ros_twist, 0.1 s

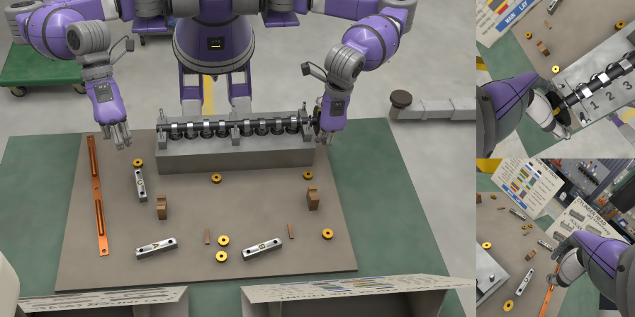R 515 -239 214, -1 0 -100, 97 24 -1, 32, tips 15 24 124, 24 71 125, 6 71 125, -10 40 66. L 411 252 119, -62 1 -78, -78 1 62, 86, tips 15 3 125, 24 -98 126, 7 -97 125, -10 -42 57. Base. Camera 1278 -53 1001, -65 7 -76, 9 100 1

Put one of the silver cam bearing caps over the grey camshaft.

right_twist: {linear: {x: 0.000, y: 0.000, z: 0.000}, angular: {x: 0.00, y: 0.00, z: 0.00}}
right_gripper: {position: 0.032}
right_thumb: {thumb_x: 0.000, thumb_y: 0.000, thumb_z: 0.000}
right_index: {index_x: 0.000, index_y: 0.000, index_z: 0.000}
right_middle: {middle_x: 0.000, middle_y: 0.000, middle_z: 0.000}
right_ring: {ring_x: 0.000, ring_y: 0.000, ring_z: 0.000}
left_twist: {linear: {x: 0.000, y: 0.000, z: 0.000}, angular: {x: 0.00, y: 0.00, z: 0.00}}
left_gripper: {position: 0.093}
left_thumb: {thumb_x: 0.000, thumb_y: 0.000, thumb_z: 0.000}
left_index: {index_x: 0.000, index_y: 0.000, index_z: 0.000}
left_middle: {middle_x: 0.000, middle_y: 0.000, middle_z: 0.000}
left_ring: {ring_x: 0.000, ring_y: 0.000, ring_z: 0.000}
cmd_vel: {linear: {x: 0.000, y: 0.000}, angular: {z: 0.00}}
